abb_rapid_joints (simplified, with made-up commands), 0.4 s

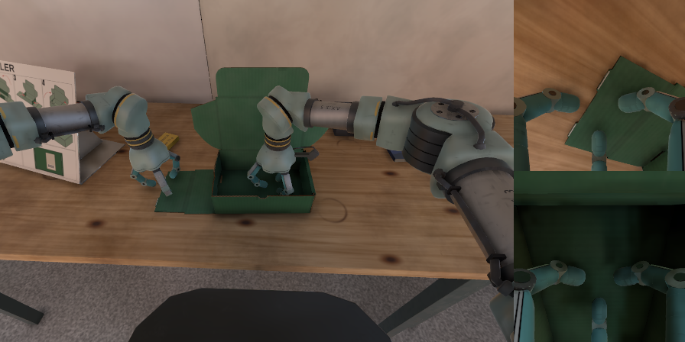R joints 90 12 -100 76 -116 96 63, 555 -28 19, 0 0 -100, -88 47 0, 35, tips 0 -26 133, 22 13 133, -22 13 132. L joints 94 44 -107 85 -106 85 -14, 555 273 14, 0 -10 -99, 88 -46 5, 48, tips 0 31 133, 28 -16 132, -28 -16 133. Torso joints 283. Base. Head 2 45. Camera 109 5 521, 71 2 -71, 3 -100 0
T_ROB_R: MoveAbsJ [90.2,11.9,-100.2,76.2,-116.5,96.0,62.9], v10, fine, tool0;
T_ROB_R: g_MoveTo 35.4;
T_ROB_R: Set_thumb [0.0,-25.8,133.0];
T_ROB_R: Set_index [22.5,12.8,132.7];
T_ROB_R: Set_middle [-22.1,12.5,132.0];
T_ROB_L: MoveAbsJ [94.0,43.6,-107.2,84.8,-105.9,85.3,-13.6], v10, fine, tool0;
T_ROB_L: g_MoveTo 47.6;
T_ROB_L: Set_thumb [0.0,31.3,132.9];
T_ROB_L: Set_index [27.7,-15.8,132.3];
T_ROB_L: Set_middle [-27.7,-16.3,132.9];
Set_torso [283.4];
Set_base [0.0,0.0,0.0];
Set_head [1.9,44.6];

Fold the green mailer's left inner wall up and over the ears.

T_ROB_R: MoveAbsJ [86.6,11.0,-101.0,73.9,-117.8,93.1,63.2], v80, fine, tool0;
T_ROB_R: g_MoveTo 35.7;
T_ROB_R: Set_thumb [0.0,-26.2,132.9];
T_ROB_R: Set_index [21.8,13.0,132.7];
T_ROB_R: Set_middle [-22.0,12.8,132.1];
T_ROB_L: MoveAbsJ [91.9,43.0,-107.1,83.4,-106.1,83.6,-13.5], v40, fine, tool0;
T_ROB_L: g_MoveTo 48.0;
T_ROB_L: Set_index [27.8,-15.8,132.3];
T_ROB_L: Set_middle [-27.6,-16.3,133.0];
Set_base [0.0,-0.1,0.0];
Set_head [1.8,44.5];
